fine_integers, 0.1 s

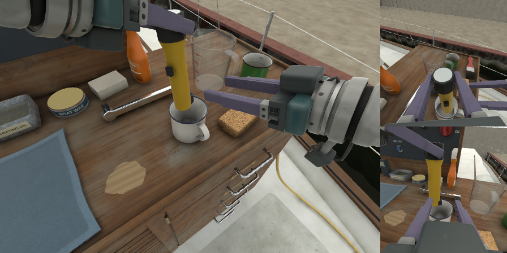R 420 5 1030, 51 79 -33, 83 -55 -4, 45. L 448 93 1112, 81 -39 -44, -37 -92 13, 43. Camera 175 14 1219, 63 12 -77, 19 -98 0
41984,538,103021,-19306,-10053,-13439,4500,44828,9344,111190,24036,-3651,14450,4267

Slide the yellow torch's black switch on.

42580,2330,102645,-18310,-10455,-13930,4500,44889,7086,110469,23547,-6079,14880,3269
